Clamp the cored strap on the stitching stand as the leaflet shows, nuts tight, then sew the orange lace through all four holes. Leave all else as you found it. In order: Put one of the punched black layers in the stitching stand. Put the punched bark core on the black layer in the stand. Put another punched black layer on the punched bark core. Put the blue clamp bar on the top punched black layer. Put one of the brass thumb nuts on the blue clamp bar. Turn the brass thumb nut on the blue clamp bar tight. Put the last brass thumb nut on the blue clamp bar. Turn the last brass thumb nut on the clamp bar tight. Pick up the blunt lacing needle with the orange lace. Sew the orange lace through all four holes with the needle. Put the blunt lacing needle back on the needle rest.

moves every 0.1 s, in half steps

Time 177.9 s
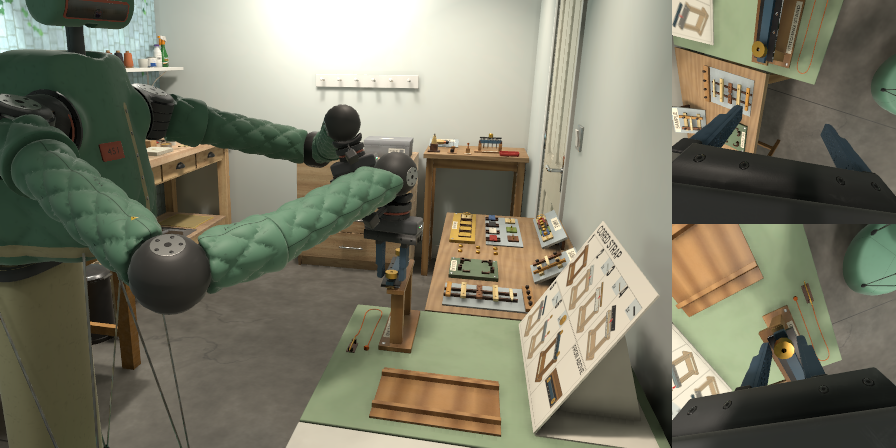C515 R530607538500600500409500541036e437571453 L520586599530595493407531521110e480566722

hold
hold
hold
R498486500
R496476501502500498478
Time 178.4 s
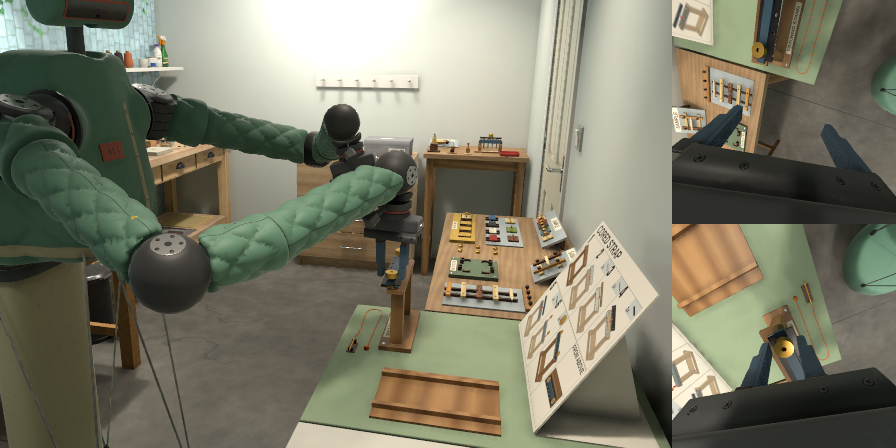C515 R530606538500600500409500541036e438571453 L520585598530595493407531521110e480566722

R493468519509498495500
R489468541520496491500 L496496499
R480476574537494486500
R475488589552494478500
R473486591563498472500
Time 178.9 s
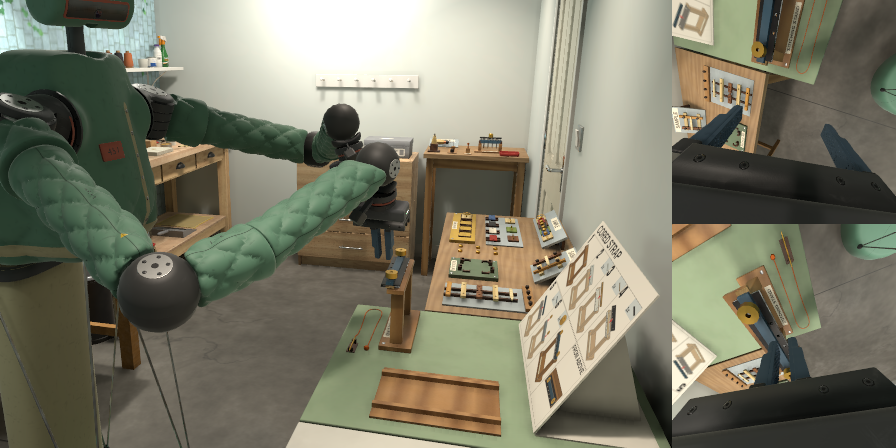C515 R526600554513594531407500537014e433578452 L519585599530595493407531521110e480566722

R471474576572502467500 L499500496500500500460
R469460541573510463500 L496510485500500500460
R467450505571518463500 L491522470502500500460
R465444466565524462500 L486542449502500500460
R464446437559528465500 L483560430500500498460
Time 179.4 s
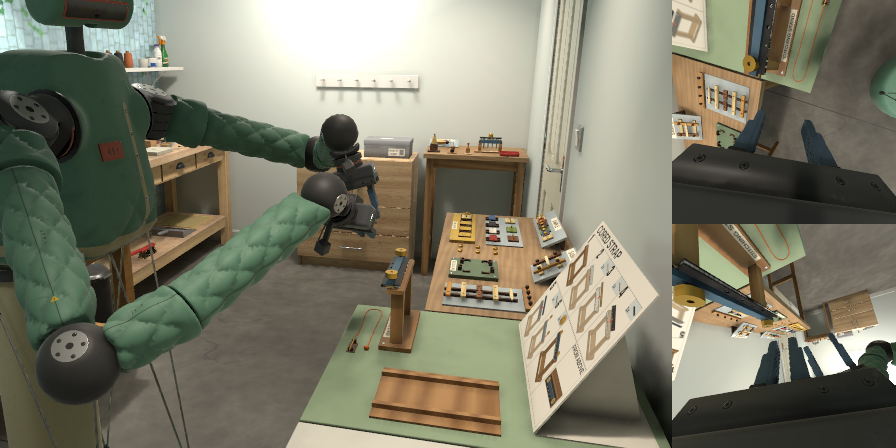C515 R518588558546550573414503552014e405603443 L518593591530595493407531521041e482569716

R461454415550532468500 L483570420
R459464402541534470500 L481574418
R456472397533532475500 L482576416
R452478397526532478500 L480580416500500500500
R450484400522532479500 L479576417
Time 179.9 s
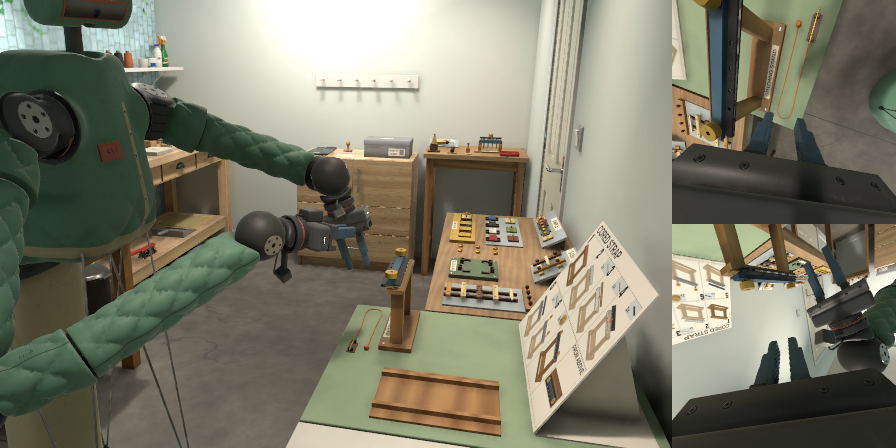C515 R506580531575513565434501575014e367615435 L513614567531595494407531521030e486581697

R449494406517530481500e381526496 L483572422
R452516423512522486500e395518499 L484570426
R457540442508516491500e409532521 L483564430
R467558464505510495500e429546539 L486548447
R479568482e448546542 L491534466
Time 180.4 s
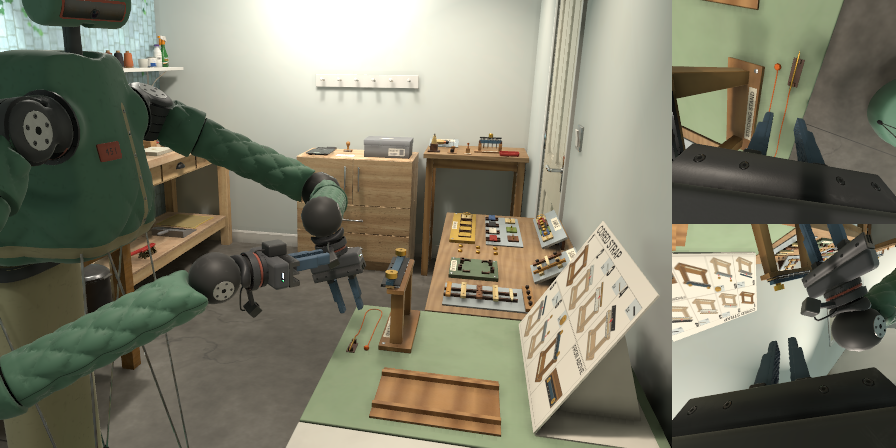C515 R495589514584500554446500584014e339623438 L509631549531595494407531521030e486591679

R488554496e472534532 L496516485
R494534501e490522521
R498514502e500510510
Re508502503
hold
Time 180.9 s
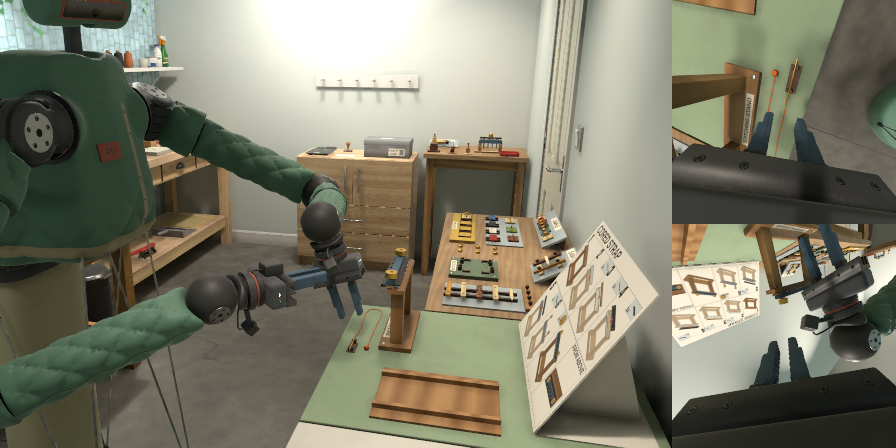C515 R494596513585499553447500585014e333629443 L509632547531595493407531521030e486593676

R497498504
hold
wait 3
R499496504
R499496508 L499496506
R499496508
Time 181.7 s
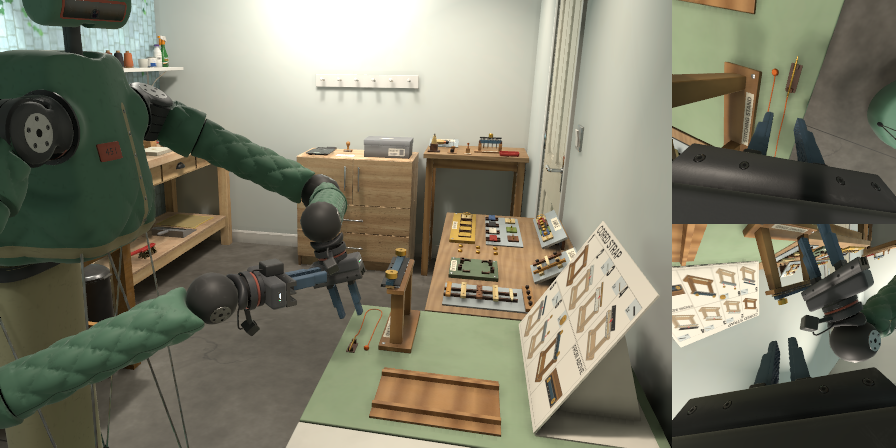C515 R494596514585500553447500585014e333629444 L509632548531595493407531521030e486593677

hold
hold
L500500502500500500482
L501508496
L502518488
L503530480
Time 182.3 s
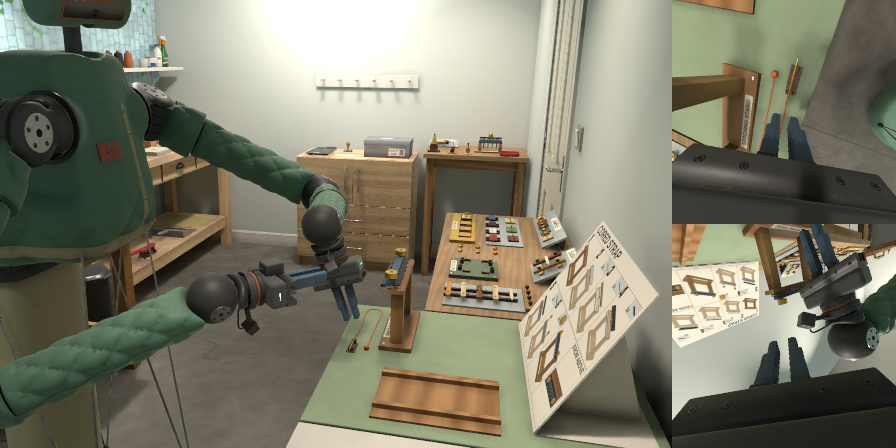C515 R494596514585500553447500585014e333630444 L510634547531595493407531521012e486593676

L506538479
L507536485
L505526493
L504518499
L502510500
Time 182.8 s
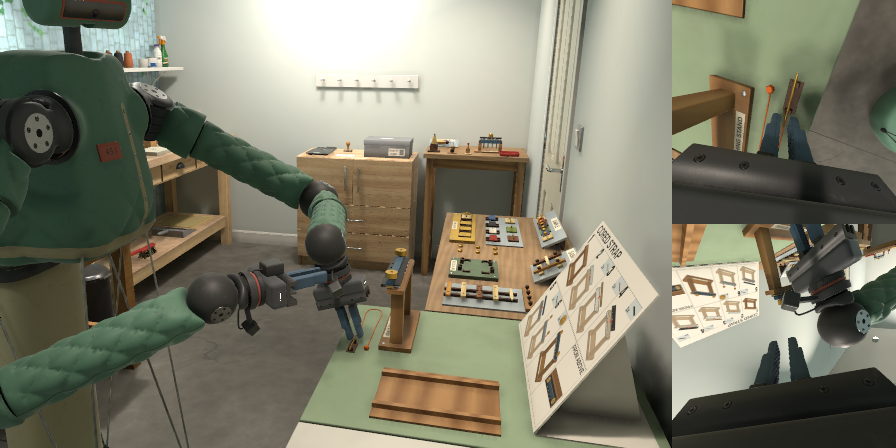C515 R495596514585500553447500585014e334630444 L512643543530595494407531521012e485597672

hold
hold
hold
L498498502500500500488
hold
hold
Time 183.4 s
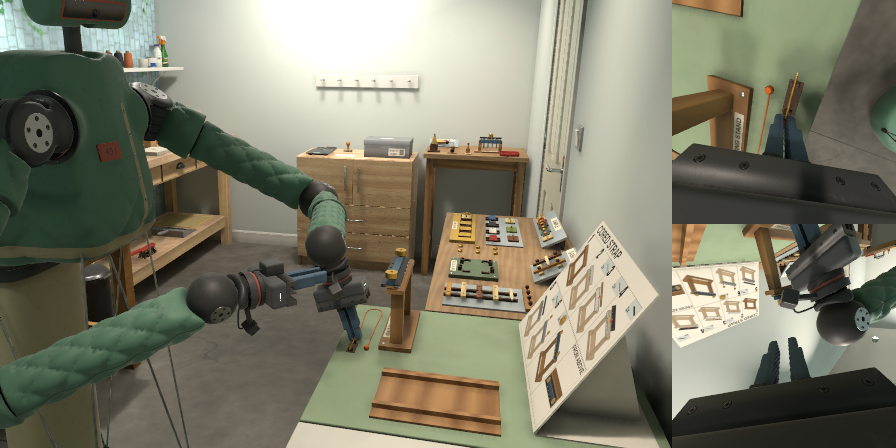C515 R495596514585500553447500585014e334630444 L512644543530595494407531521002e485597672

L500498502
hold
hold
L498490502
L500480502498500500500
L501466504492498499500
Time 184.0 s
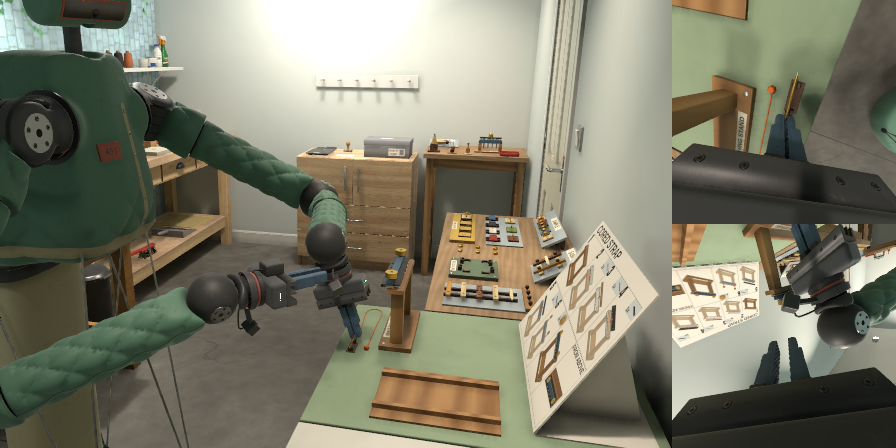C515 R495596514585500553447500585014e334630444 L512641543531595493407532521002e485596672

L500462510484496499500e494506523
L505468517470492499500e479524551
L510480524456490499500
L512488528445488499500
R501496506 L511492530441488498500
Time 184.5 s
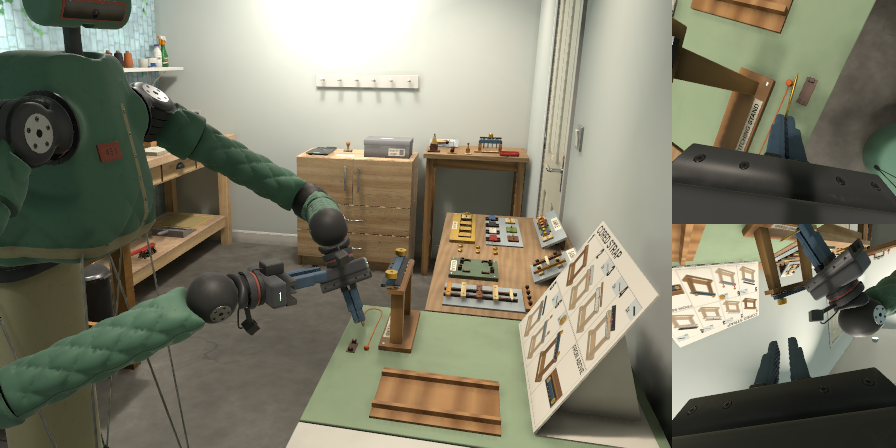C515 R494596514585500553447500585014e334630444 L515635548533586462407536500002e478602689

R509498518 L513492531439486500500
R522502536 L515490531437486500500
R537506557e560550557 L515488533438486498500
R549506573e575558573 L516488535438486498500
R551508582e579558584 L514486535439488498500
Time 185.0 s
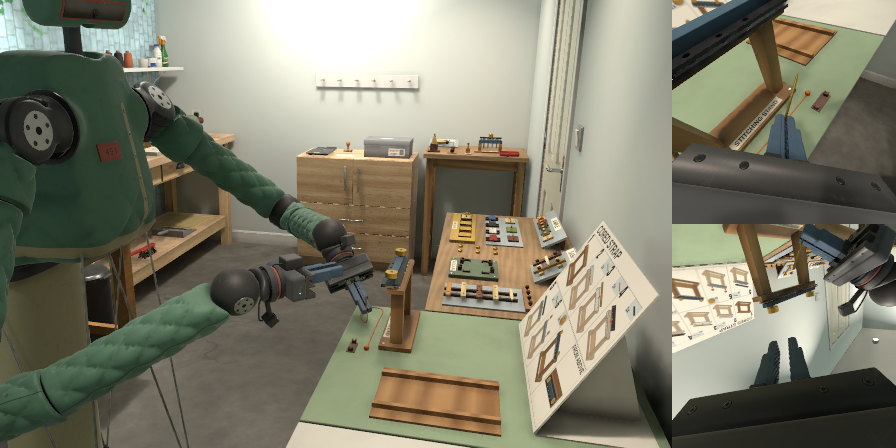C515 R504597528585499553447500585014e344640456 L519633556541554426409528470002e457616713

R553508584e578554590 L513486535439486498500
R553508584e576548590 L514486535437486500500
R550508579e571538585 L514486537439486500500
R550508577e570532581 L517486533445488499500e405574488
R550508577e568526580 L522488528452488498500e419570472
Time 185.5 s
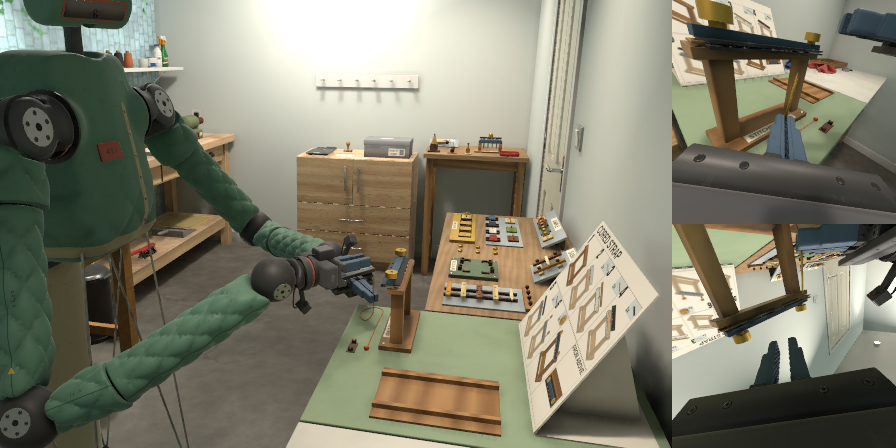C515 R518600550585499553447500585014e362652480 L523629566550511414414506450002e431633720

R550508575e566522580 L530490515468490499500e462542469
R551508573e560522593 L538492502482494499500e506510477
R547508558e549524609 L539492494e531492483
R541506543e538524612 L532494491
R532504528e530514586 L517494493
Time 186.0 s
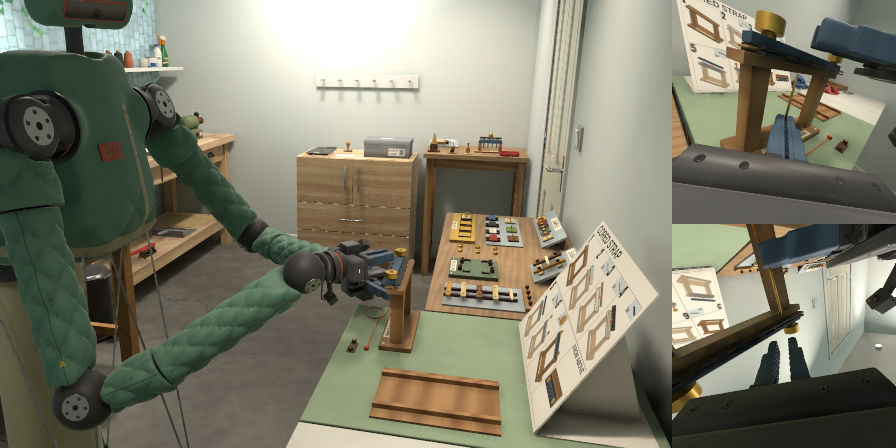C515 R531603565585500553447500585014e375659506 L533628567554500416416500446002e430637715

R522500516e523506555 L505492497
R509500506e516500527 L498494498
Re511498510
hold
hold
hold
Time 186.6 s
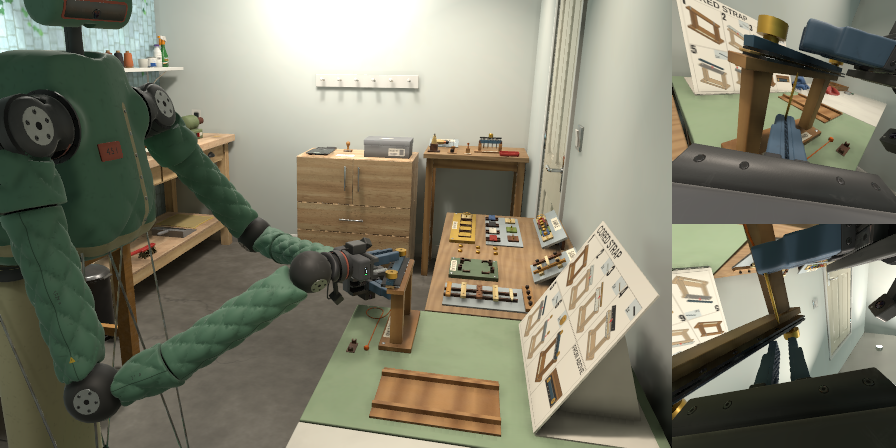C515 R534604568585500553447500585014e377660514 L534627566554500416416500446002e431637715

hold
L496496497
R496496497
R495496493 L495496493
L495496493
R497498495
hold
